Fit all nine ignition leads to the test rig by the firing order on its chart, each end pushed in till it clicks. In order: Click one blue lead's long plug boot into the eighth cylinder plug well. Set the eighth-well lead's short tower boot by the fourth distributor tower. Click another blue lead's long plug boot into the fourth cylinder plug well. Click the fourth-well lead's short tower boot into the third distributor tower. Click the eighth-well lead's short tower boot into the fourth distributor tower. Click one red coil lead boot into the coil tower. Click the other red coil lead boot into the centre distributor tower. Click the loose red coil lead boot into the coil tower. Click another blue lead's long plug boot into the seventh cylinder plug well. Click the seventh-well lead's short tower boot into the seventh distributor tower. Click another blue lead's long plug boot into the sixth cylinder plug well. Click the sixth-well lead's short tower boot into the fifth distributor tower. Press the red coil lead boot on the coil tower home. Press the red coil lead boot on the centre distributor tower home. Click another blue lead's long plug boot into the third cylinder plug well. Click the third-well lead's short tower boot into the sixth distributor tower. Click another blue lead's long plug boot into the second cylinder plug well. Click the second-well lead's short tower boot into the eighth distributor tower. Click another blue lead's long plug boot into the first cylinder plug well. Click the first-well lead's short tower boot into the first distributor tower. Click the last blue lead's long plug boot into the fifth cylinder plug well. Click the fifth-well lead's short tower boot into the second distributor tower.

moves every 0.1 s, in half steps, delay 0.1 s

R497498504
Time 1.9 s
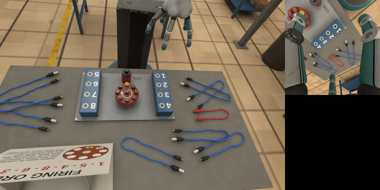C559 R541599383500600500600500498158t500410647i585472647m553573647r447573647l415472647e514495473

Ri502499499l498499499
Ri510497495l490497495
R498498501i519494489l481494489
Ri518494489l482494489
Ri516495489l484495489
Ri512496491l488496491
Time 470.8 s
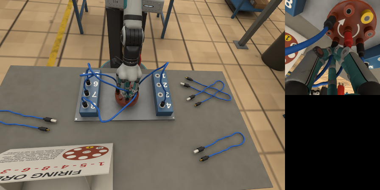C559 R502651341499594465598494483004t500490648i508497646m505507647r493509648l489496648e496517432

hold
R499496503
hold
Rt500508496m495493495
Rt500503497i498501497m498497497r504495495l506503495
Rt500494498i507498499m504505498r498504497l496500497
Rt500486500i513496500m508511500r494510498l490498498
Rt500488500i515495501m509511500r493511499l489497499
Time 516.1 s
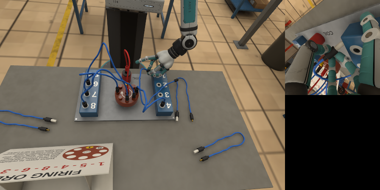C559 R531665388440579485524500403017t500481645i589471646m510511645r489512646l411471645e535528438

Rt499511494m498495497r502492496
hold
hold
hold
hold
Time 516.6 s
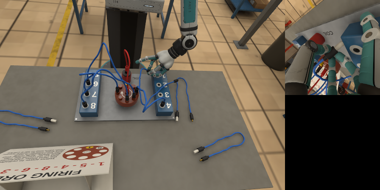C559 R531665388440579485524500403017t500481645i589471646m510511645r490512646l411471645e535528438

R506494504500500496500t499511494m498496497r502493496
R510490506501500493500
R508490507501500493500
R504494505502500490500t499510494m498497498r503492496
hold
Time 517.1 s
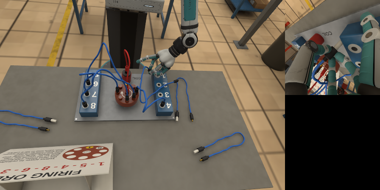C559 R533663389443581486525500403016t500483644i589471646m509510644r489513646l411471645e534526440

hold
Rt499509496m498498499r505491495
hold
hold
Rt499509495m497498499r506490494
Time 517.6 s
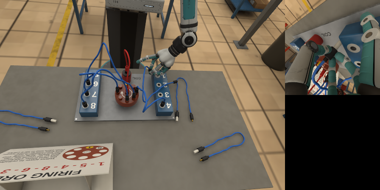C559 R533663389445582486525500403016t500483644i589471646m509511644r489514646l411471645e533525440

hold
hold
R500498500500500496500
R502496499502500490500t499507496m499500499
R503496501502500486500t499505497m500502500r505491495
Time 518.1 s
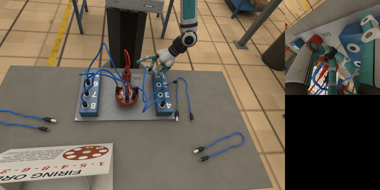C559 R533663389447584487525500403015t500484644i589471646m508511645r490514646l411471645e532524440

R501496502504500485500t499506497m499501501r505490495
R499496503t499506497m498497498r504492496
R499496503501500497500t499506497
Rt499507497m498496498
Rt499506497m502500501
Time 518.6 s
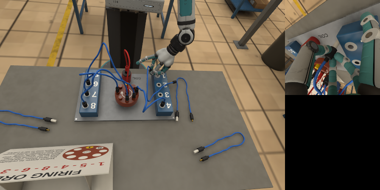C559 R534663389454588488525500403014t500483645i589471646m506510643r491514646l411471645e530522440

hold
hold
R491492500t499506497m500501500r504491495
R484482499500496500500t499504498m499499499r503493496
R484466499500486500500t499503499i501499499m501501501r502493497l499500499
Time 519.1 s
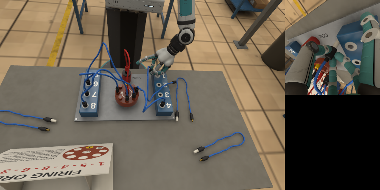C559 R533662388454588488525500403015t500483645i589471646m508510644r491514646l411471645e528521441

R489454501500478500500t499504498m500500501r502492496
R492450502498476501500t499506497m499499500r503491496
R495454503500476500500t499507496m498498498r504490495l500499500
R495470503502476495500t499508495i499500500m497497497r504489494l501500500
R495486503505474491500t499509495r505488494
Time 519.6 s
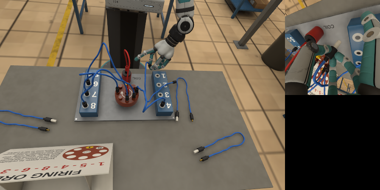C559 R532651388458588479545500411014t500483645i590471645m508510644r491514646l410471645e522511449

R495492503506472490500t499509495m497497498r505488493
R496492502507470488500t499509495
R498492501506464486500t499509495
R497494499504462485500
R498496496499460485500
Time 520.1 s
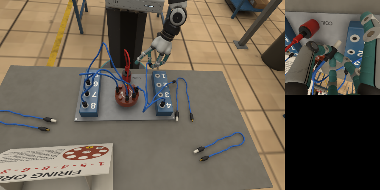C559 R531649388475594474570499428014t500483645i589471645m507510644r491513646l411471645e515506453

R498496492497456486500
R501496488497454486500
R502498486494454487500t499509495m499498499r505488493
R504500480489454487500
R505500478488456490500
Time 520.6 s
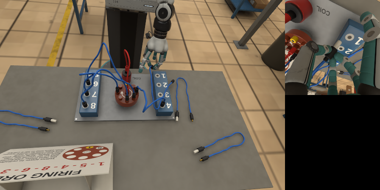C559 R533649384500594466592487464014t500483645i589471645m507510644r491513646l411471645e508504454

R504500480490466494500
R505500487493476495500
R505498491493482495500t499507496m500499500r505489493l500500501
R502498490492484497500t499506497m502501501r504491494
R500500487492484497500t499506497
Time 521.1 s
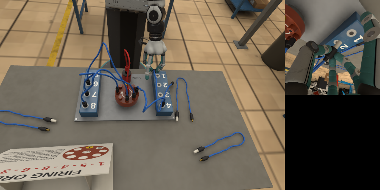C559 R535650379516591461597479491014t500483645i589471645m507510644r491513646l411471645e506505451

R503502483489480496500
R508504471479468494500t499506497
R514508460473458495500
R515510453470456497500t499507497m499499500r505490495
R516512455470458497500t499508496m496495497r506490494
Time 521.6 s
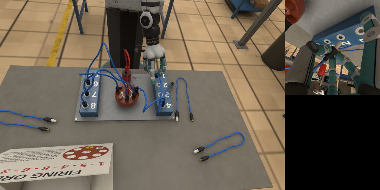C559 R538652371531583454595478524015t500483645i589471645m508511645r491513645l411471646e505510443

R515512457470464499500t499509495m495494496r507489493
R514510460470468499500t499509495m498496498
R514508460473472500500t499509495m499498499r507488493
R510512471478480500500t499509495
R505518487
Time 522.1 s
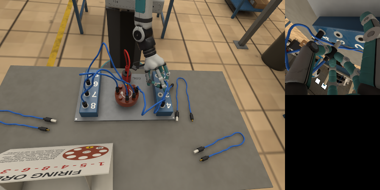C559 R543655358547569446582488556013t500484645i589471645m507509644r491513646l411471646e504519432

R499518498t499506497m501501501r505490494
R499510503t499506497m502501501
Rt499506497
Rt499504498m498499499r505493496
Rt500502499i501500500m499500499r503495497l499500499
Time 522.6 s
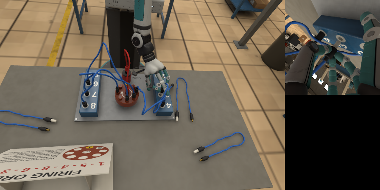C559 R544658357549568445581490558014t500483645i589471645m508510645r491513646l411471646e505522430

R496498502498498501500i503500499l498499498
R499500503498498505500i503499499l497499498
R500504504495500509500t500503499l497499498
R500504504494500510500i502499499r501497499l497499499
R500504504495500509500
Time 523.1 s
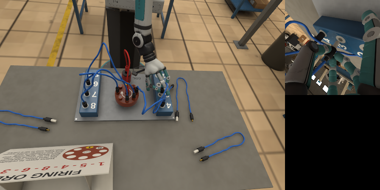C559 R544659358547568444581494559014t500482645i592470644m507510644r492513646l409470644e506522430

hold
Rr502496498
hold
hold
hold
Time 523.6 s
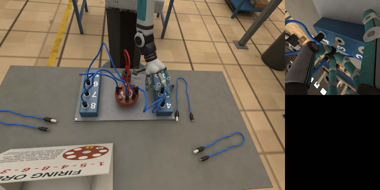C559 R544660358544569442581498559014t500483645i593470643m507510644r491514646l407470643e507522430

hold
hold
hold
hold
hold
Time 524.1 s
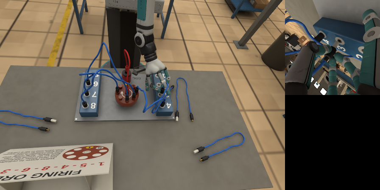C559 R544660358544569442581498559014t500483645i593470643m507510644r491514646l407470643e507522430

hold
hold
hold
hold
hold
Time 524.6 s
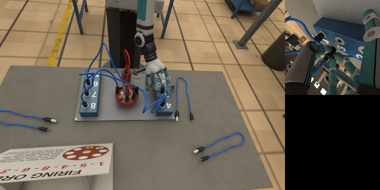C559 R544660358544569442581498559014t500483645i593470643m507510644r491514646l407470643e507522430

hold
hold
hold
hold
hold
